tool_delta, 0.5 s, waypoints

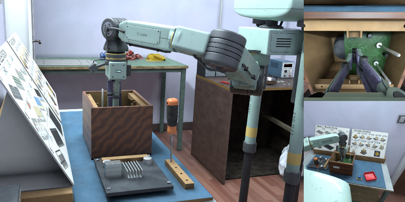R -108 298 1145, 0 100 0, -29 0 96, 8. Base. Camera 441, 1 24 97, 100 -4 0

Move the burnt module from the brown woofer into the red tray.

R497511441500500509493 B500500500
